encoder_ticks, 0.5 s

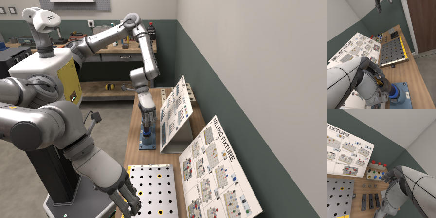R joints 45 133 -61 109 -82 43 -141, 413 -618 294, 0 0 -100, 81 -59 0, 104, tips 9 -10 133, 25 112 135, 7 113 135, -11 113 131. L joints 112 31 -109 101 -88 22 -150, 491 -131 155, -1 0 -100, -40 92 1, 38, tips 14 -23 134, 26 -77 136, 6 -76 136, -11 -70 131. Torso joints 688. Base. Camera 504 -904 735, 8 83 -55, 100 -10 0
2564,3564,1356,3283,1119,2542,444,104,9,-10,133,25,112,135,7,113,135,-11,113,131,3327,2397,809,3199,1044,2296,344,38,14,-23,134,26,-77,136,6,-76,136,-11,-70,131,688,0,0,2048

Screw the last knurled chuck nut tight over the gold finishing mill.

2564,3563,1357,3283,1118,2543,445,104,9,-10,133,25,112,135,7,113,135,-11,113,131,3390,2339,838,3258,770,2498,955,48,13,-18,134,25,-83,136,6,-82,135,-11,-83,131,688,0,0,2048
